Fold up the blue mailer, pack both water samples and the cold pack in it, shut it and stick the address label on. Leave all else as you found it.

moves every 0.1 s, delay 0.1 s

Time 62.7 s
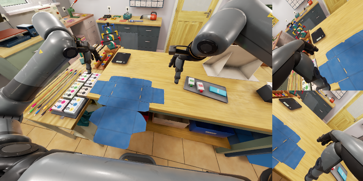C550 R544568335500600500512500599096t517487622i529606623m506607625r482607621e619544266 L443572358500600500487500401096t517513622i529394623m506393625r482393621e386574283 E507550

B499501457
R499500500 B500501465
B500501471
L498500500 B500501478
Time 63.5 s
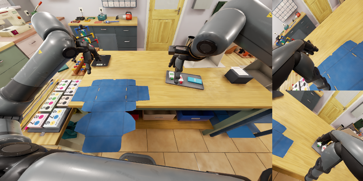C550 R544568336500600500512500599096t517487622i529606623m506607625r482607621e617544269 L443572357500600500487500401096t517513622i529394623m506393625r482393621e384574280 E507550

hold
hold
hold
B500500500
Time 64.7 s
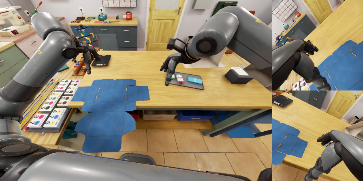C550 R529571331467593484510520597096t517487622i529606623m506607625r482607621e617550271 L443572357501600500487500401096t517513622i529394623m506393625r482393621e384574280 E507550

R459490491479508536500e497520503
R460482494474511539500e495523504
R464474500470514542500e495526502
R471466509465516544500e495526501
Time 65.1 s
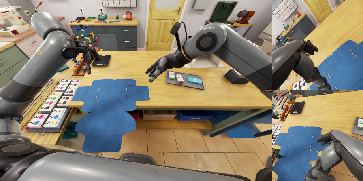C550 R510564327422553466502556583096t517487622i529606623m506607625r482607621e615560273 L443572357501600500487501401096t517513622i529394623m506393625r482393621e384574280 E507550

R482462520460519546500e494528499
R494462534455521547500e493530498
R508466548451522548500e491531497
R520473560447522548500e489531498
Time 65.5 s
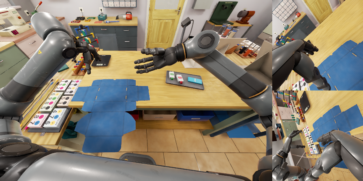C550 R503547336404483479474585547096t517487622i529606623m506607625r482607621e612568273 L443572357501600500487501401096t517513622i529394623m506393625r482393621e384574280 E507550

R528484570444522548500e487529500
R531498576441521548500e485525503
R530513577439519547500e482521507
R524529572439516545500e480518510
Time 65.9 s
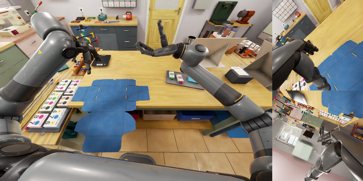C550 R517538372449434555418556491096t517487622i529606623m506607625r482607621e605582275 L443572357500600500487501401096t517513622i529394623m506393625r482393621e384574280 E507550

R516542563440514543500e479514512
R507552551441512541500
R498556537444510538500
R489557524447508535500
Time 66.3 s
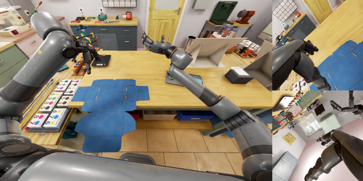C550 R524555397488479597401492486096t517487622i529606623m506607625r482607621e598586279 L443572357500600500487501401096t517513622i529394623m506393625r482393621e384574280 E507550

R481555512450506532500e482503512
R476551502453505528500e482503510
R472547494457504524500
R471541487461503520500
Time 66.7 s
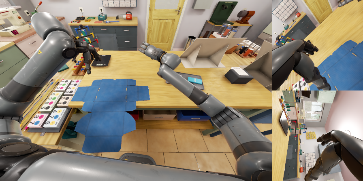C550 R515584403488555583420445524096t517487622i529606623m506607625r482607621e588588285 L443572357500600500487500401096t517513622i529394623m506393625r482393621e384574280 E507550

R472535484466502516500
R474528483471501512500
R478522484476501509500
R483516486481501507500
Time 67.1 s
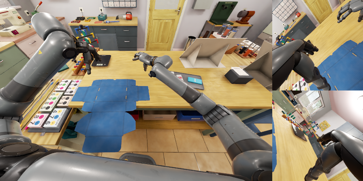C550 R503600396473583549433447553096t517487622i529606623m506607625r482607621e583589288 L443572357500600500487500401096t517513622i529394623m506393625r482393621e384574280 E507550

R488511489487500505500e498498503
R494506493493500503500
R499501498497500501500
hold
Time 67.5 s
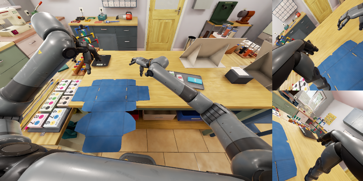C550 R498604391468588535437453562096t517487622i529606623m506607625r482607621e582588289 L443572357501600500487500401096t517513622i529394623m506393625r482393621e384574280 E507550

R500499500
hold
R500501500t500502501i500498501m500497500r500497500 L498503499500501500500t500498501i500502501m500503500r500503500
R500507500t500508502i499492501m500492500r501492500 L489517495501506498500t500492502i499508501m500508500r501508500
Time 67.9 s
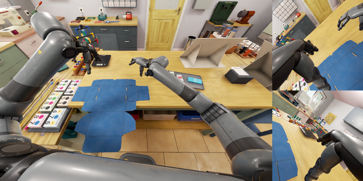C550 R498604391468588534437453562096t517487622i529606623m506607625r482607621e582588289 L443572357501600500487500401096t517513622i529394623m506393625r482393621e384574280 E507550

R500513500t500511501i499489501m500488500r501488500 L479533491502511495500t500489501i499511501m500512500r501512500
R499515499t500508501i499489500m500488500r501488500 L474542489502514494500t500492501i499512500m500512500r501512500
R499515499t500505500i500496500m500495500r500495500 L472542489503514495500t500495500i500505500m500505500r500505500
R500516499t500503500m500499500r500497500 L473542489503514495500t500497500i500501500m500501500r500504500
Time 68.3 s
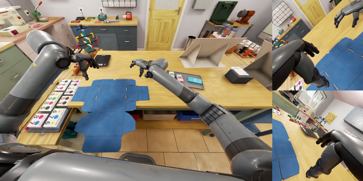C550 R498608392468588534437453562081t517497624i528594625m506595625r483595621e581589288 L436584355506600502473504404081t517502624i528406625m506405625r483405621e382584266 E507550

R501516500t500509501i500496501m500499500 L475542490502514495500t500492501i500503501m500502500
R501516500501500500500t500502500i500498500m500498500 L475542490502514495500t500499500i500502500
R500516500t500504500i500498500r500499500 L473542490502514495500t500496500i500502500m500502500
R500516500t500512500i500494500m500496500 L473542489502514495500t500489500i500506500m500503500
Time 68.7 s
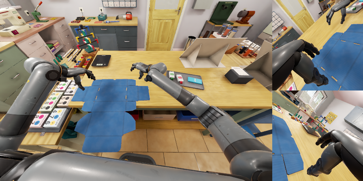C550 R498616391468588535437453561072t517503624i528591625m506593625r483592621e580592286 L423604350516599504452512413072t517498624i528410625m506408625r483409621e386595246 E507550

R500516500t500501500i500499500m500499500 L473542489502514495500t500499500i500501500m500501500
R500516500t500496500i500501500 L474542490503514495500t500503500i500498500
R500514500 L476539491503513495500m500499500
R501509500 L485525494501508497500
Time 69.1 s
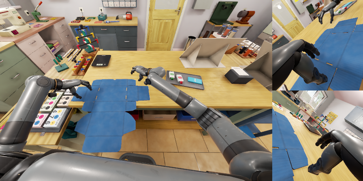C550 R498623392468588535437453561069t517505624i527590625m506591625r483592621e579594286 L412622346525597504436519425069t517496624i527410625m506409625r483409621e389599241 E507550

hold
R501500499 L500500499500501501500
hold
hold
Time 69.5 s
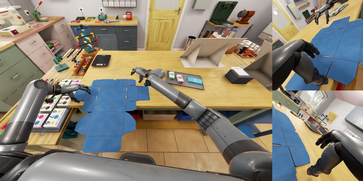C550 R498625391468588535437453561072t517502624i528591625m506591625r483592621e579594285 L409626345527596503433521429072t517497624i528409625m506409625r483409621e389599241 E507550

R497505500 L497509502500499500500
R494511499 L495518503
R496512499 L497517502
R499509500 L499510500
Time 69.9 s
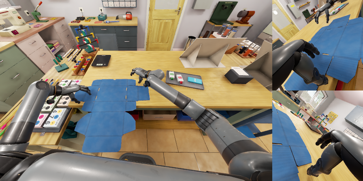C550 R497627391468588535437453561072t517502624i528591625m506591625r483592621e578595285 L408630345527596503433521428072t517497624i528409625m506409625r483409621e390600241 E507550

R500506499 L500506500
R500506499 L501506499
Rt500499499 L500504500
L500504500
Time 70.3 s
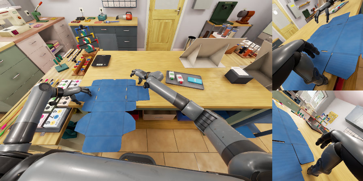C550 R497629392468588535437452561070t516504624i528591625m506591625r483592621e577596286 L408633346526596504433521428072t516497624i528409625m506409625r483409621e390601242 E507550

Lt500501499
R500505501t501497500
R499505500500500500500t501497500 L501503501t500501499
R495504498499500500500t501496500 L503503503
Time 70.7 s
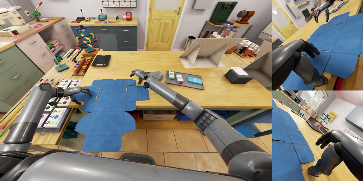C550 R497629391468588535437453561070t516504623i528591625m506591625r483592621e577596286 L408634346526596503433521428072t517497623i528409625m506409625r483409621e390601242 E507550

R491504495499499500500 L506502505t500501500
R489504493499498500500 L507501506501500499500
R491504491498498500500t502496500 L508501509
R504504486497498500500t503496500 L507500521504498499500t500499501
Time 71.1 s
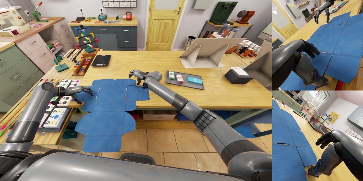C550 R493629388468589533435455560071t515503623i528591625m506591625r483592621e576596285 L411633348526596504433521428074t517500623i528409625m506409625r483409621e391601244 E507550

R519504480497497500500t503496500 L507500533506496499500
R526504477497497500500t502495500 L508500538507495499500t499497501
R526504476496496499500 L510500539507495499500
R523504475496496499500t500494500 L511501539507495499500t499495501
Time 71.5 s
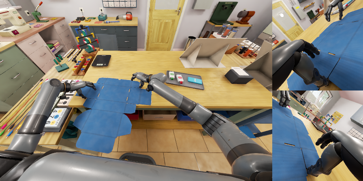C550 R502630379468591527431458559071t518504624i528591625m506591625r483592621e587596280 L414632363527595514438528426075t517500624i528409625m506409625r483409621e393603253 E507550

R521504473496495499500 L513501539507495499500t499496500
R518504472495495499500 L515501538507495499500t499496500
R516505472495495499500 L518501537508496499500t499496500
R513505471495495499500t499495499 L521501537508497500500
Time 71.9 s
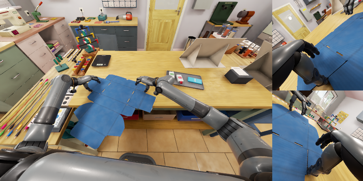C550 R509630369468592521427461557072t518502624i528591625m506591625r483592621e596593275 L419632377526594523443534425072t517498624i528409625m506409625r483409621e397605261 E507550

R510505470495495498500 L522502535507497500500
R507505470495495498500 L524502534507498499500
R505505470495495499500t500496499e516491489 L525502533507499499500t500499500
R503504470495494499500e514491490 L527503532506499499500
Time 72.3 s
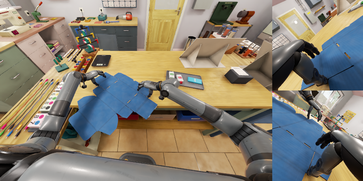C550 R513631354469594512422467553074t516501624i528591625m506591625r483592621e605590268 L430631394526591533446542427071t516496624i528409625m506409625r483409621e405606274 E507550

R501504470494494498500 L529503530506499499500t501500500
R497503471494495498500 L532503528506500499500
R494501471495495499500t501499500 L533503527506501499500
R491500473496495499500 L533504525506501499500
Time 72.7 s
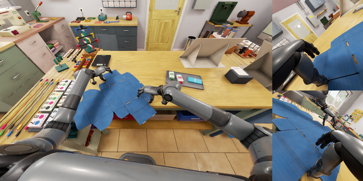C550 R512632341471596503417473549076t516498623i528591625m506591625r483592621e609588264 L443630406527588540446548431071t516497624i528409625m506409625r483409621e413606283 E507550

R489500474496496498500t501502500 L535504524505502499500t502501500
R487500475495496498500t500503501 L537504522505503499500
R486501477496496499500 L537504520505503499500
R483501479498497499500t500502500 L539505517504503499500t502501500
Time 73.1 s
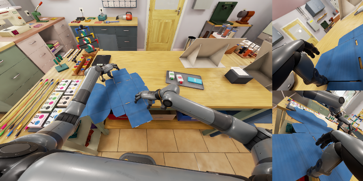C550 R506632330473596496414478545074t517501624i528591625m506591625r483592621e609588263 L458629415529585545444553436071t516497623i528409625m506409625r483409621e422604291 E507550

R481501480 L540505515503504499500
R479501482499500500500t500501500 L540505513503505498500t502502500
R478501484 L541505512503506498500
R476501486 L542505509503506498500t503502500
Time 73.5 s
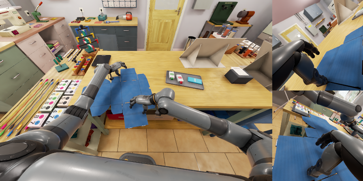C550 R497632321474596495413479545073t517502624i528591625m506591625r483592621e606593263 L474629420533583546440556443071t516497623i528409625m506409625r483409621e430600299 E507550

R474502488 L542506507502505498500
R472501489 L543506505502505499500t503503500
R473500491 L540505504502505499500
R485495491 L524498505
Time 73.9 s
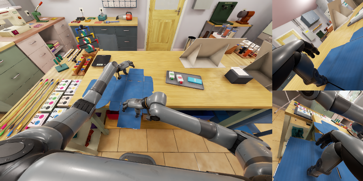C550 R487632316474596494413479545073t517502624i528591625m506591625r483592621e600598264 L490629422536581546436557448071t516497623i528409625m506409625r483409621e437597303 E507550

R497491491 L508492507501500498500
R502493494 L501492505
L500495501t499500500
Lt498499500
